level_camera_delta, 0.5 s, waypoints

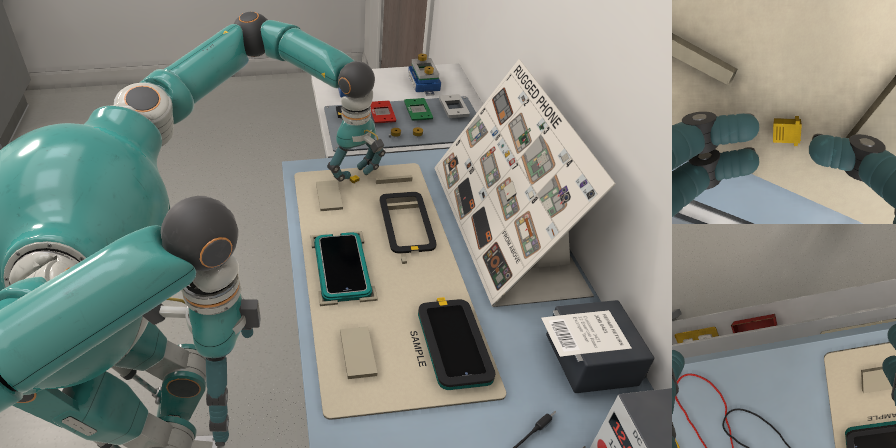R -133 625 430, 0 100 0, 1 0 100, 126, tips 0 -75 146, 12 74 147, -12 74 147. L 38 814 1089, 0 100 0, -83 0 -56, 28, tips 0 23 129, 12 -22 131, -12 -22 131. Base. Camera 834, 0 66 75, 100 1 0

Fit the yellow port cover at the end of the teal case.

R500500500 L500512500500500500499t500500500i500500500m500499500 B500500500
